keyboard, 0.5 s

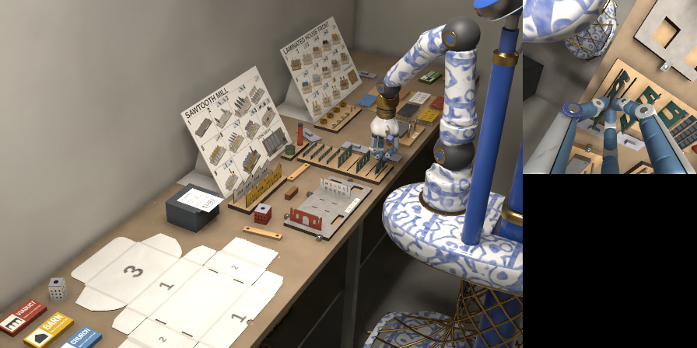R 377 1121 1896, 0 100 1, -87 0 50, 0, tips 0 -9 146, 5 5 146, -6 5 145. Base. Camera 1180, -1 53 85, 100 1 0

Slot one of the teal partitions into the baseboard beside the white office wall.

> a39 r28 s37 i4 q18 l3 x1 index 1 -1 0
